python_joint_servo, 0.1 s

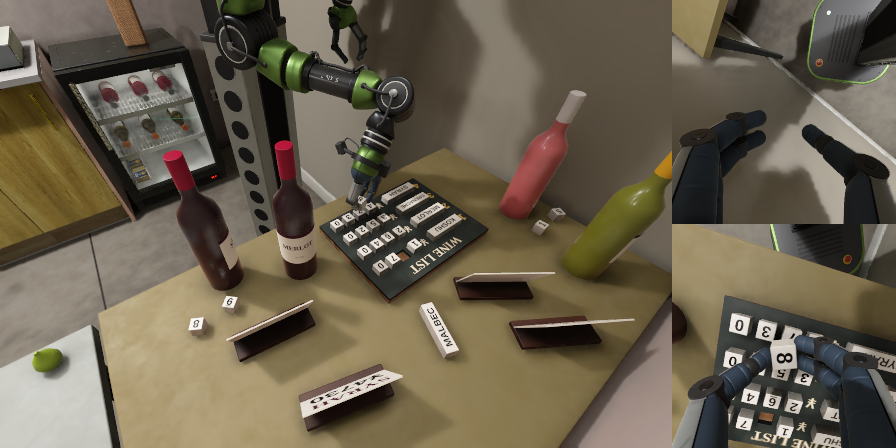R joints 2 -10 95 -38 -96 -86, 346 -292 905, -13 4 -99, 17 99 2, 20, tips 0 -19 144, 12 18 146, -12 18 146. L joints 7 -60 144 -3 -105 -7, 118 225 1044, 33 0 -95, -95 0 -33, 36, tips 0 27 145, 12 -26 146, -12 -26 146. Torso joints 831. Base. Camera 516 -819 1389, -28 64 -72, 92 40 -1
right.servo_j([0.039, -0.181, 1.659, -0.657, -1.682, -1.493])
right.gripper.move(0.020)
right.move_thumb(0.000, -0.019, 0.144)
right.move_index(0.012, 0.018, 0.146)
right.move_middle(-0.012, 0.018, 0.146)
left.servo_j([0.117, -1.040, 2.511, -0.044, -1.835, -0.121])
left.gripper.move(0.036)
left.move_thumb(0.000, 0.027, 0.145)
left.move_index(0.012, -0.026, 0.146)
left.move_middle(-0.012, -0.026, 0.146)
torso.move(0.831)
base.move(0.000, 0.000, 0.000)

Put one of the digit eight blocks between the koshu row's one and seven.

right.servo_j([0.181, 0.058, 1.414, -0.555, -1.878, -1.204])
right.gripper.move(0.005)
right.move_thumb(0.000, -0.011, 0.142)
right.move_index(0.012, 0.012, 0.144)
right.move_middle(-0.012, 0.012, 0.144)
left.servo_j([0.113, -1.040, 2.511, -0.042, -1.836, -0.116])
left.move_thumb(0.000, 0.026, 0.145)
